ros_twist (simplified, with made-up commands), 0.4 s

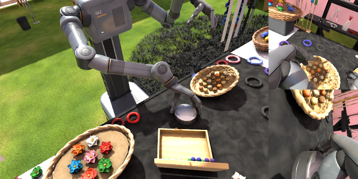R 737 13 28, 45 -33 -83, 60 80 1, 96, tips 17 -13 122, 29 102 125, 6 107 125, -18 107 121. L 528 300 276, 32 -69 -66, -81 -55 19, 96, tips 17 13 122, 29 -106 124, 6 -107 125, -18 -107 121. Camera 1076 -382 662, -66 31 -68, 53 84 -14

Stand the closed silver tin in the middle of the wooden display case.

right_twist: {linear: {x: -0.004, y: 0.004, z: -0.016}, angular: {x: -0.09, y: -0.13, z: 0.05}}
right_gripper: {position: 0.096}
right_thumb: {thumb_x: 0.000, thumb_y: 0.000, thumb_z: 0.000}
right_index: {index_x: 0.000, index_y: -0.003, index_z: 0.002}
right_middle: {middle_x: 0.000, middle_y: 0.000, middle_z: 0.000}
right_ring: {ring_x: 0.000, ring_y: 0.000, ring_z: 0.000}
left_twist: {linear: {x: 0.000, y: 0.000, z: 0.000}, angular: {x: 0.00, y: 0.00, z: 0.00}}
left_gripper: {position: 0.096}
left_thumb: {thumb_x: 0.000, thumb_y: 0.000, thumb_z: 0.000}
left_index: {index_x: 0.000, index_y: 0.000, index_z: 0.000}
left_middle: {middle_x: 0.000, middle_y: 0.000, middle_z: 0.000}
left_ring: {ring_x: 0.000, ring_y: 0.000, ring_z: 0.000}
